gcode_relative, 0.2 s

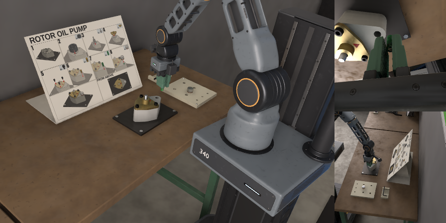R 25 -408 113, 0 -1 -100, -100 7 0, 10. Base. Camera 832 405 737, -61 -58 -55, -74 66 11

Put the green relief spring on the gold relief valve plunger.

G91 G1 X17.1 Y2.6 Z-9.9 A0.0 B0.1 C8.7 S0.0
